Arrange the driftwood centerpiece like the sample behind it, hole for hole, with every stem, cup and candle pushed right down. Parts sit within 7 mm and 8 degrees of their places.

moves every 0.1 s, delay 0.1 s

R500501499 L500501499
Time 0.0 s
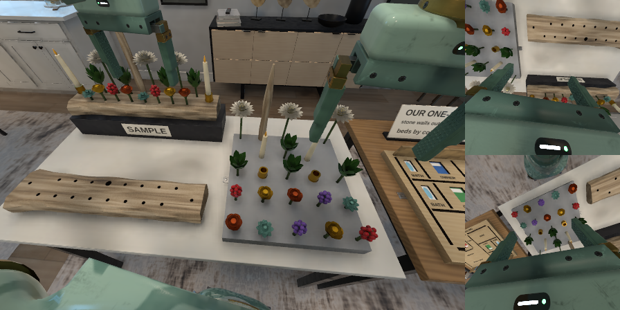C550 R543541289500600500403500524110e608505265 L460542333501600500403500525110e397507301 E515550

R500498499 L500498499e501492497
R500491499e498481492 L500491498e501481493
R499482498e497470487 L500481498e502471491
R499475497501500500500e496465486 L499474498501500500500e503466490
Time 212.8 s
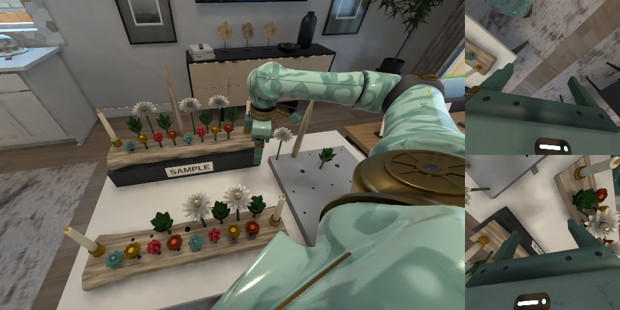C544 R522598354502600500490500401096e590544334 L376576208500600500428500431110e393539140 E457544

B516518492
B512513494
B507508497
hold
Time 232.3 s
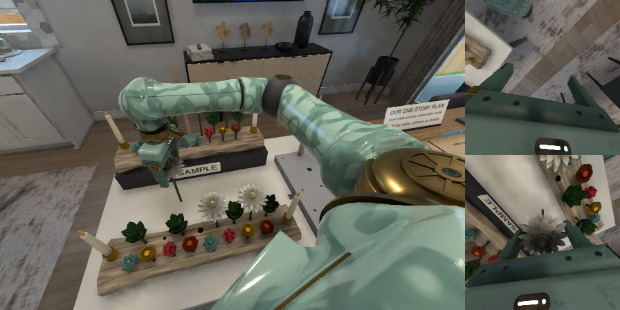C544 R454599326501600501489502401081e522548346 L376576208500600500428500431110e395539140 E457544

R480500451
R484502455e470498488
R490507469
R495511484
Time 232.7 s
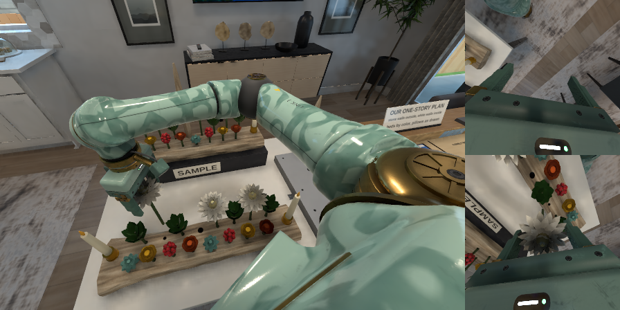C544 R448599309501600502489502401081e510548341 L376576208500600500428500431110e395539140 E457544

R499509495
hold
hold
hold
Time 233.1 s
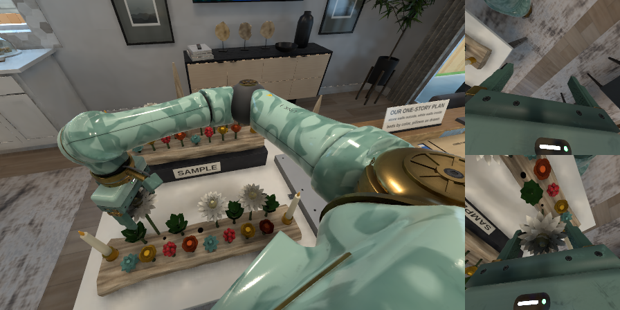C544 R447601307501600501489501401081e510549340 L376576208500600500428500431110e395539140 E457544

R506506499
R510512498
R509515498
R504515499
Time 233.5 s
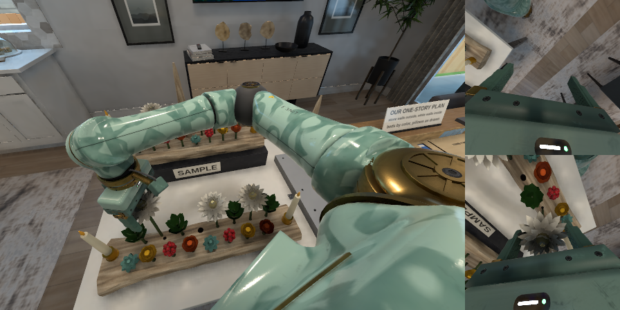C544 R449605306501600501490501401081e511552341 L376576208500600500428500431110e395539140 E457544

R500517500
R500518500
R501518500
R501517500
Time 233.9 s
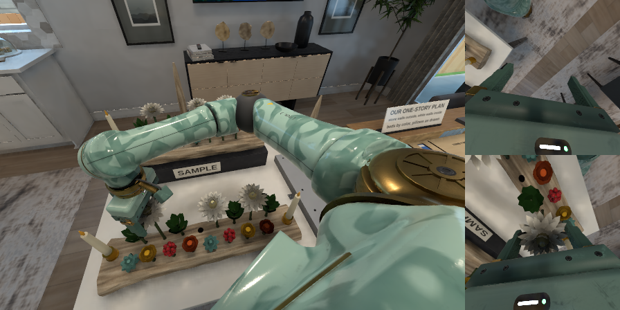C544 R450612306501600501490501401081e512556340 L376576208500600500428500431110e395539140 E457544

R500515500
R500512499
R500507500
hold
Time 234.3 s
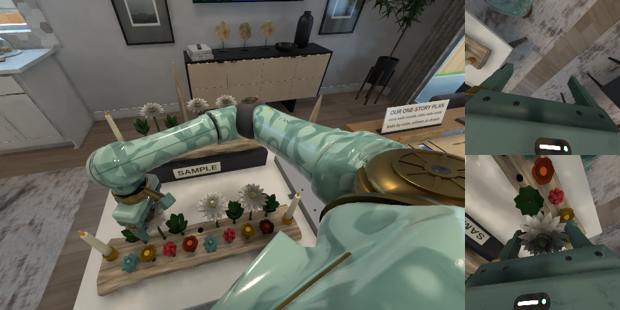C544 R450616306501600501490501401081e512559340 L376576208500600500428500431110e395539140 E457544

hold
hold
R500501500500500500515
hold
hold
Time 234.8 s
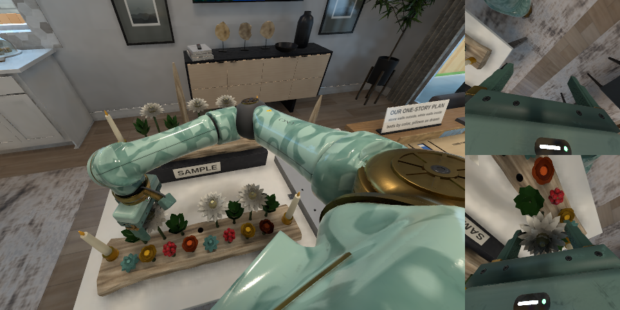C544 R450616306501600501490501401096e512559340 L376576208500600500428500431110e395539140 E457544

hold
R501497499
R501490500
R500479500
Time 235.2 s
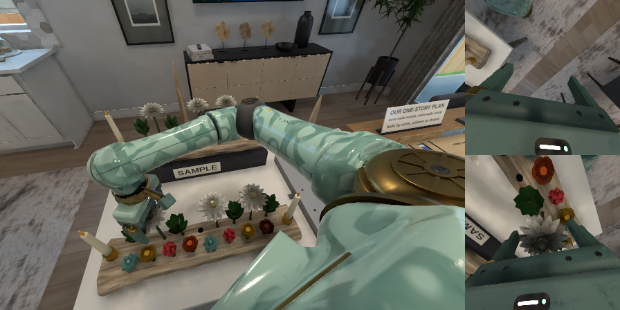C544 R450614306501600501490501401096e512558340 L376576208500600500428500431110e395539140 E457544

R500468500e497477503
R504462502500501500500e502473505
R511465508500502500500
R522474516500503500500
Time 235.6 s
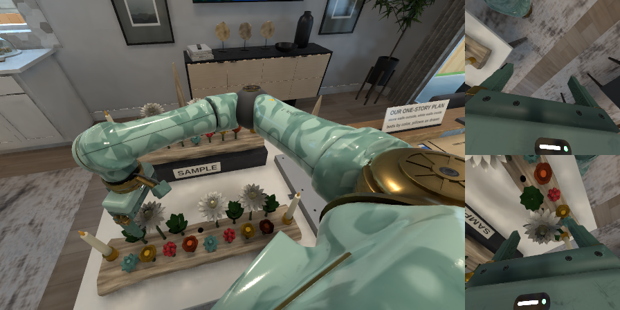C544 R451600308501600501488501401096e514549342 L376577208500600500427500431110e395539140 E457544

R535483525500505500500
R543489531500506499500
R546492533500507499500
R546492532500507499500e553494508
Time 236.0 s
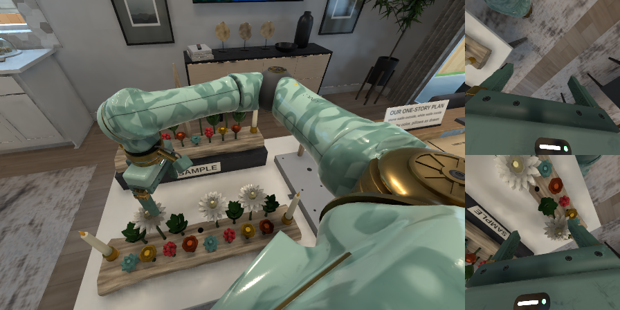C544 R465595317501600501482501402096e532543348 L376576208500600501428500431110e395539140 E457544

R545492532500507500500
R546492533500507499500
R546492533500507499500
R546492533500507499460
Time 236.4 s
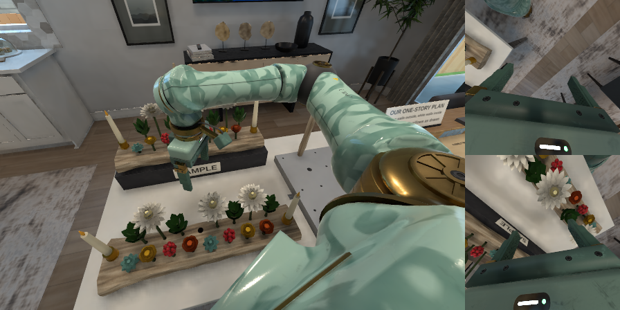C544 R484590330501600501472501404096e555542349 L376576208500600501428500431110e395539140 E457544

R546492533500506499460
R546492533500507499460
R545492533500507500487
R546492533500507500500
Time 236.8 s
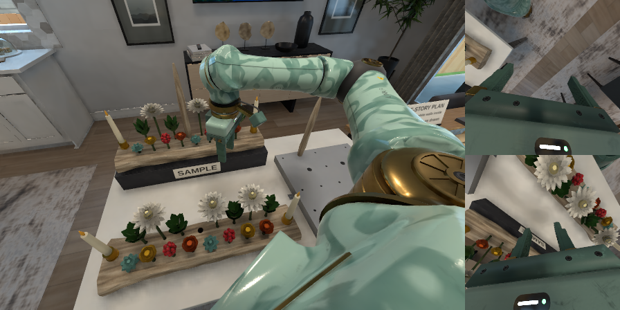C544 R502586344501600500462500407044e576540343 L376576208500600501428500431110e395539140 E457544

R546492533500507499500
R546491533500507499500
R545491533501506499500
R545492533501506499500
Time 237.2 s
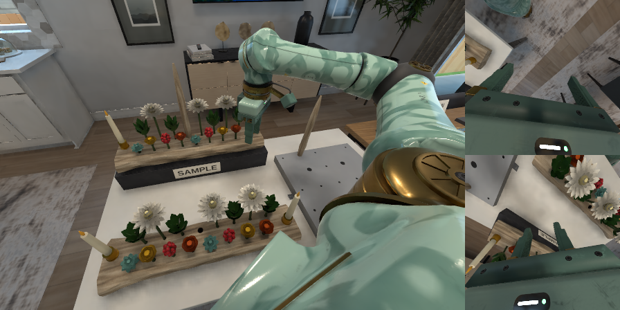C544 R524582359501600500453500412044e590539335 L376576208500600501428500431110e395539140 E457544

R545492533500507499500
R545492533500507500500
R545492533501507500500
R546492533501507499500
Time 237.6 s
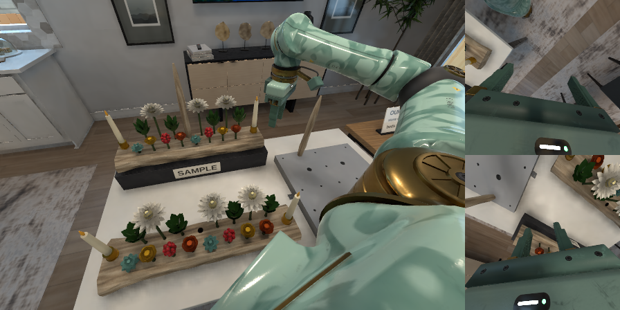C544 R542578372501600499444500417044e597539329 L376576208500600501428500431110e395539140 E457544

R545492533501507499500
R545492533500507499500
R545492533500507499500
R545492533501506499500
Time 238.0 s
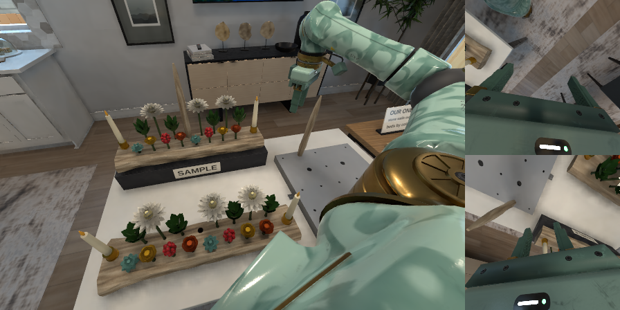C544 R559574384502600499437500422044e599539328 L376576208500600501428500431110e395539140 E457544

R545492533501506499500
R544492532501507499500
R541493531501507500500
R533499525501506499500
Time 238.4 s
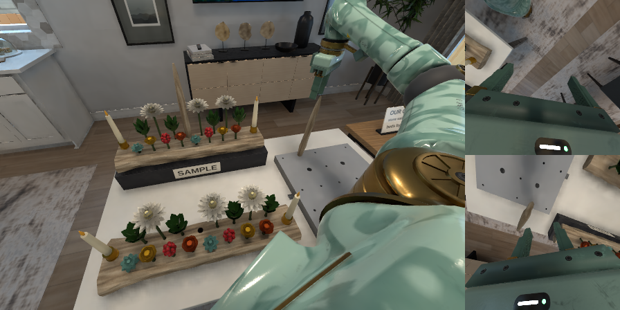C544 R578570397502600499430500428044e594538332 L376576208500600501428500431110e395539140 E457544

R519508515
R508510507
R502507502
hold
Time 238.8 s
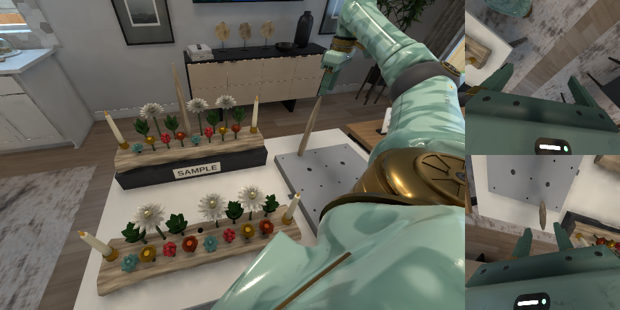C544 R585572402502600499427501431044e592538334 L376576208500600500428500431110e395539140 E457544

hold
R500501500500500500500
hold
hold
R497515502
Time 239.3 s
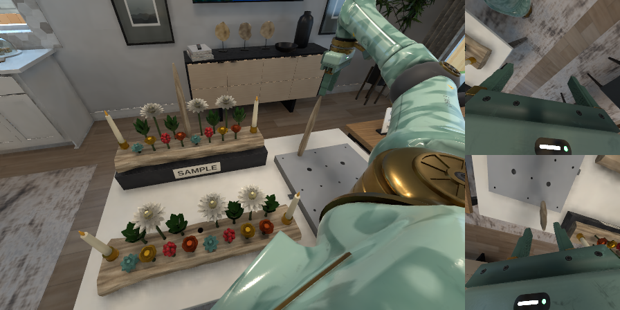C544 R585572402502600499427501431044e592538334 L376576208500600500428500431110e395539140 E457544

R495530504
R496538504
R498538503
R499533501
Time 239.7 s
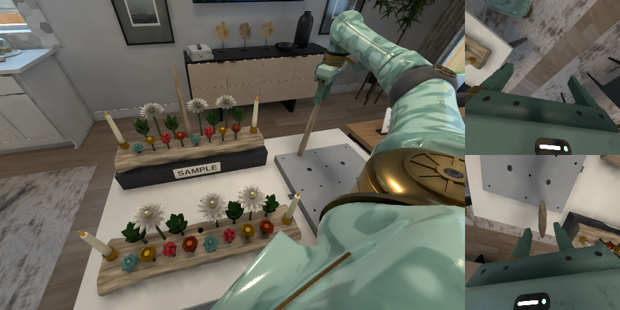C544 R584585403503600499428501431044e592540333 L376576208500600500428500431110e395539140 E457544

R500526500
R500517500
R500510500
hold
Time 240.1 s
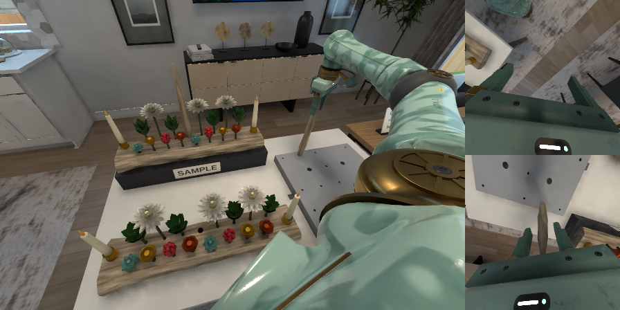C544 R584593404502600499428501431044e593542333 L376576208500600500428500431110e395539140 E457544

hold
hold
R500501500500500500473
hold
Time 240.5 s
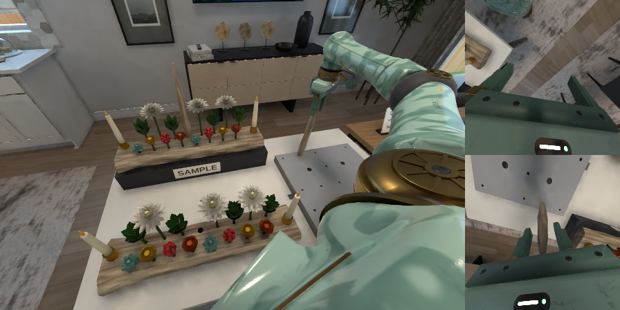C544 R584593404502600499428501431029e593542333 L376576208500600500428500431110e395539140 E457544

hold
hold
R500498499
R500491499500500500496
R500483500
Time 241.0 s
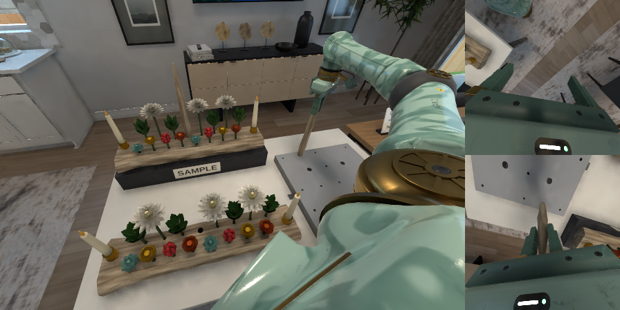C544 R583591403502600499428501431020e593541333 L376576208500600500428500431110e395539140 E457544

R500476500
R498470498
R495466496
R485469489
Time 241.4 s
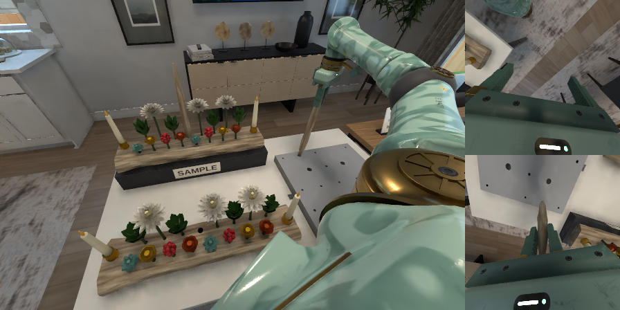C544 R583581403502600499427501431020e592540333 L376576208500600500428500431110e395539140 E457544

R470479480
R459489473
R454496469
R453499468499500501500
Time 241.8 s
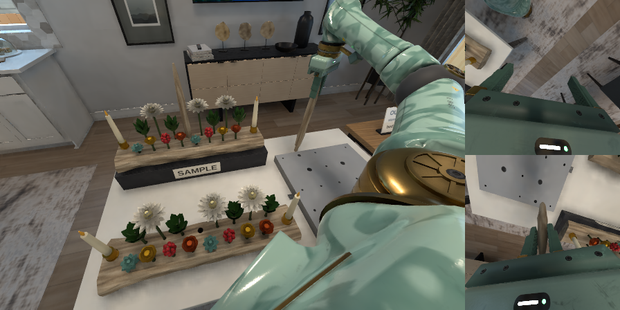C544 R570573395503600500427502431020e595539331 L376576208500600500428500431110e395539140 E457544

R452500469
R452501469
R452501469
R452500468
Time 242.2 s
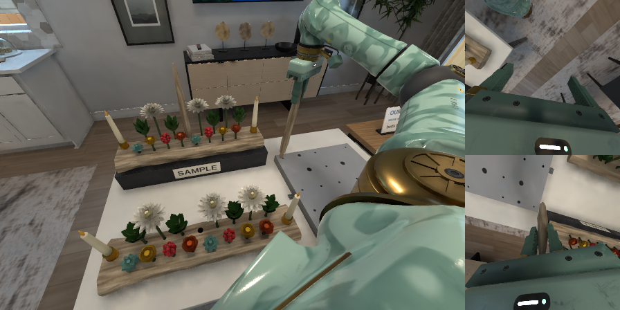C544 R550572383503600501427502431020e594539332 L376576208500600500428500431110e395539140 E457544

R452500468e486497510 Le500500501
R452500468
R452499469
R452501468
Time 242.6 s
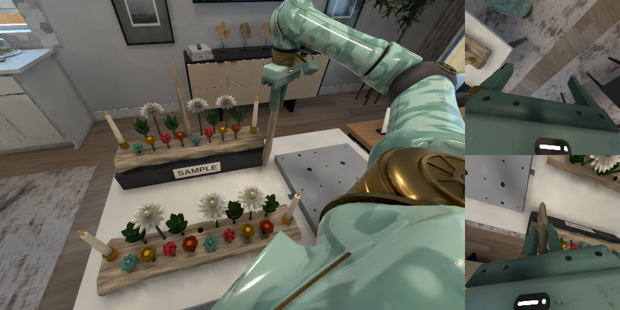C544 R531571371502600501427502431020e588538336 L376576208500600500428500431110e395539140 E457544

R452500468
R452500469
R452500469
R453500469
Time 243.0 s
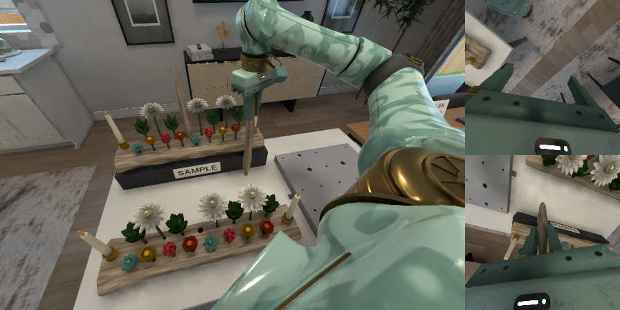C544 R508571357502600501427502431020e575536343 L376576208500600500428500431110e395539140 E457544

R453499469
R453499468
R453499468
R454499467
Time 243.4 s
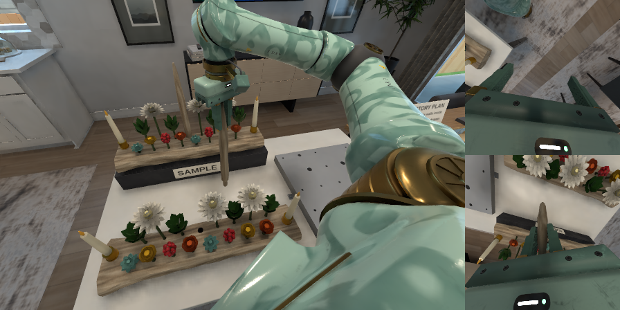C544 R491570345502600501427502431020e557532348 L376576208500600500428500431110e395539140 E457544

R457499465
R463499460
R471499454
R487500451e474490497
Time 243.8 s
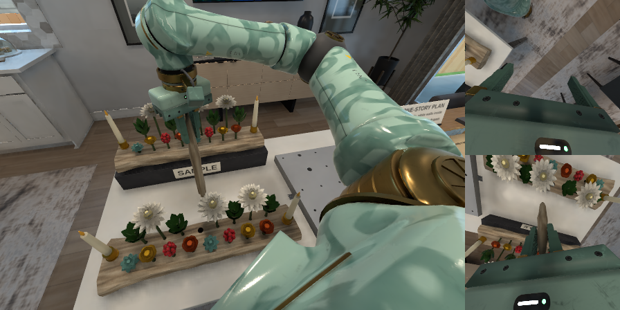C544 R474569330502600501427502431020e540528348 L376576208500600500428500431110e395539140 E457544

R505500453e490492498
R514504464
R512511480
R506512493
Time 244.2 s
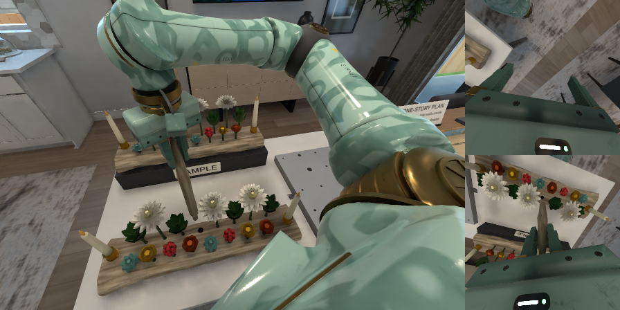C544 R475570313500600501427501431020e536527348 L376576208500600500428500431110e395539140 E457544

R502508499
hold
hold
hold
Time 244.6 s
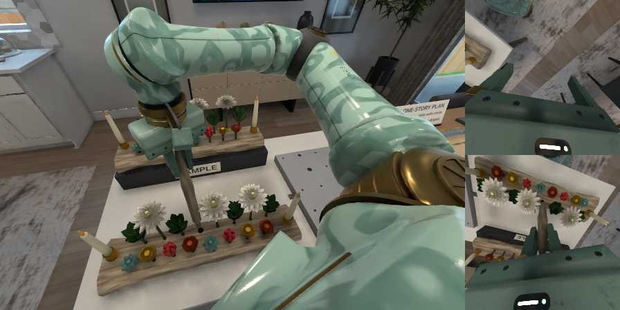C544 R476572313501600501427501431020e537528348 L376576208500600500428500431110e395539140 E457544

R502507499
R504514497
R503517497
R502516499
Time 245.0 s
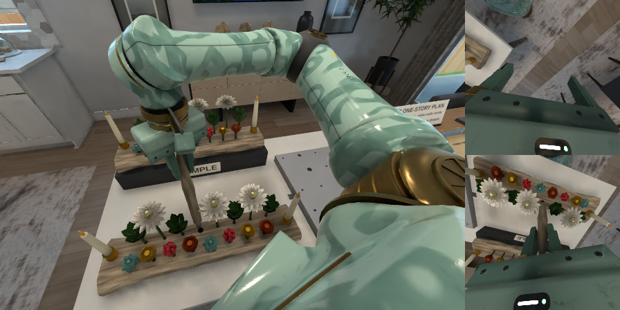C544 R477576312501600501427501431020e537530348 L376576208500600500428500431110e395539140 E457544

R501517500
R500518500
R500518500
R500517499
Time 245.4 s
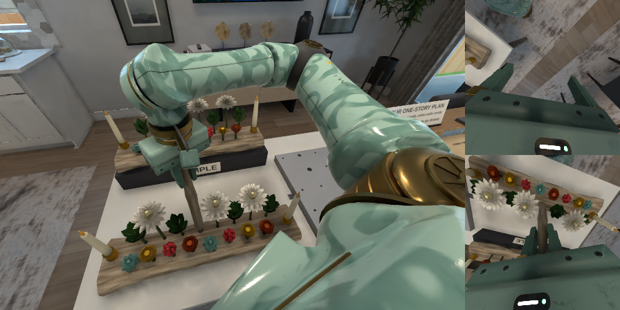C544 R477582312501600501427501431020e537535349 L376576208500600500428500431110e395539140 E457544

R501515499
R501512500e500508500
R500507500e499506500
hold
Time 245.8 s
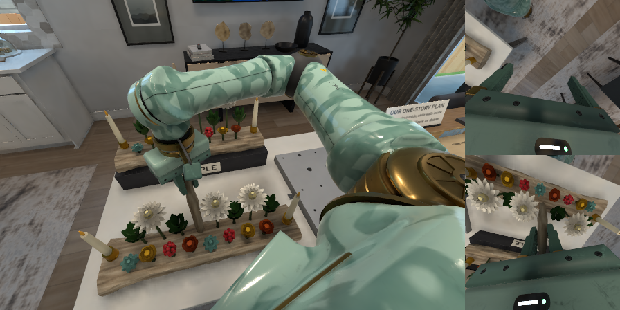C544 R477588312501600501428501431020e537539349 L376576208500600501428500431110e395539140 E457544

hold
hold
R501501500500500500514
hold
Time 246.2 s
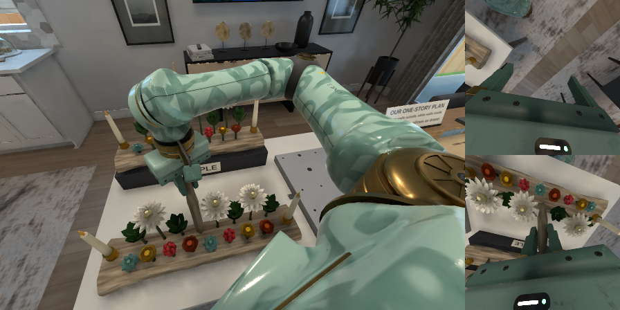C544 R477588312501600501428501431022e537539349 L376576208500600501428500431110e395539140 E457544

hold
hold
R500500500
R500494500
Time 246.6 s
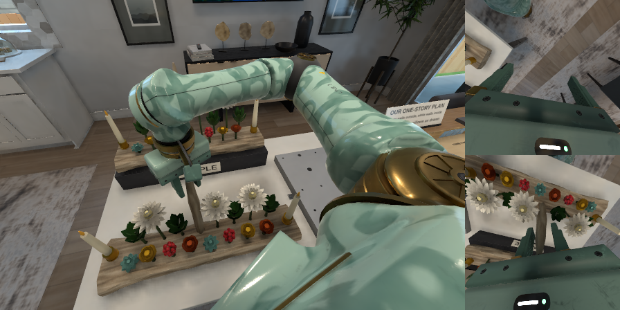C544 R477588312501600501428501431034e537539349 L376576208500600500428500431110e395539140 E457544

R500485500
R500472500
R501461499
R501455498
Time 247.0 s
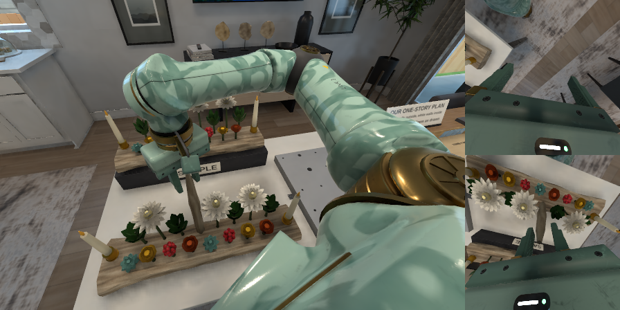C544 R477577312501600501428501431034e537530348 L376576208500600500428500431110e395539140 E457544

R502456495500500500530
R505466480e496470493
R508478464e489475492
R511489453
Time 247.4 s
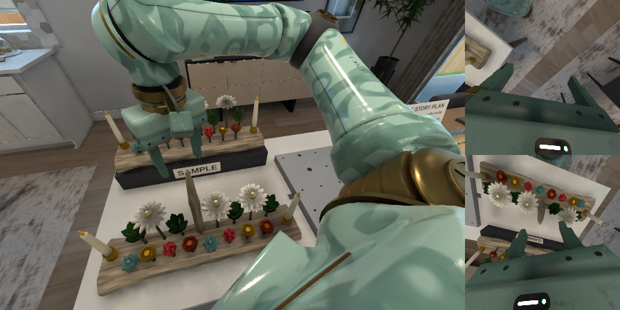C544 R478563307500600501427501431064e535518345 L376576208500600500428500431110e395539140 E457544

R511497452
R509501461
R507502475
R504502488
